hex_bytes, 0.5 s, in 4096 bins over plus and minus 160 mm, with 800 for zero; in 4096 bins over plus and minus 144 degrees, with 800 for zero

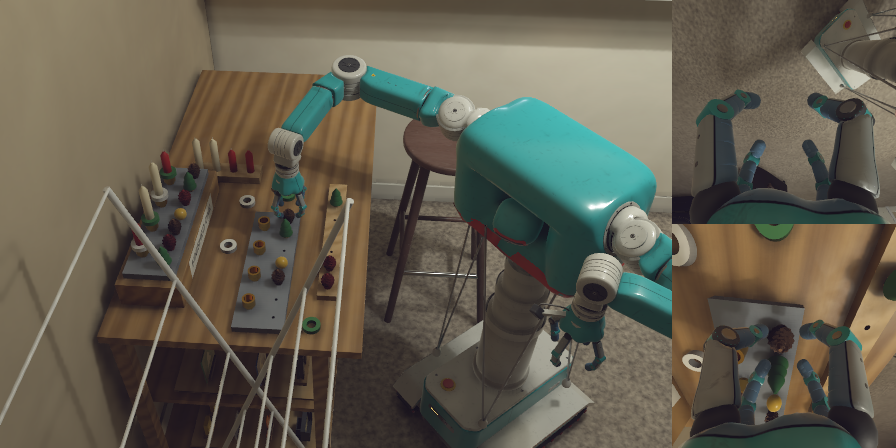R -128 1269 1369, 0 100 -1, 73 0 -68, 50, tips 0 -32 123, 31 0 123, 0 32 123, -32 0 123. L 462 1137 812, 1 100 0, -59 1 81, 70, tips 0 42 123, 41 0 123, 0 -41 123, -42 0 123. Base. Camera 2100, 0 70 72, 100 0 0

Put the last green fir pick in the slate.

CCA9AF6128008008009A8800800800800800800800800800800800800800800800800800800715800800800800800800800800800800800800800800800
